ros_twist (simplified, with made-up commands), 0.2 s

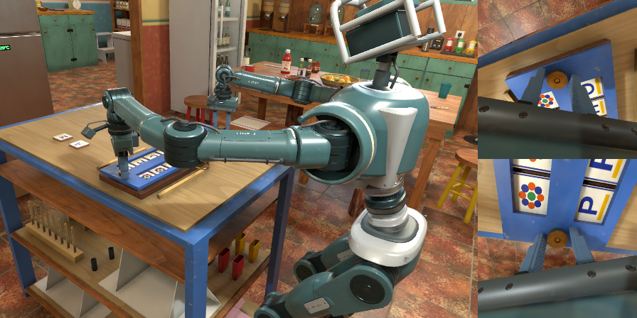R 601 -98 67, 0 0 -100, 91 42 0, 38. L 575 381 67, 0 0 -100, 86 -50 0, 38. Base. Camera -190 925 557, 51 -74 -43, -81 -59 7

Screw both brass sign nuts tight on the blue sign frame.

right_twist: {linear: {x: 0.000, y: -0.001, z: -0.002}, angular: {x: 0.00, y: 0.00, z: 1.87}}
right_gripper: {position: 0.038}
left_twist: {linear: {x: 0.001, y: -0.002, z: 0.000}, angular: {x: 0.02, y: 0.01, z: 1.90}}
left_gripper: {position: 0.038}
cmd_vel: {linear: {x: 0.000, y: 0.000}, angular: {z: 0.00}}
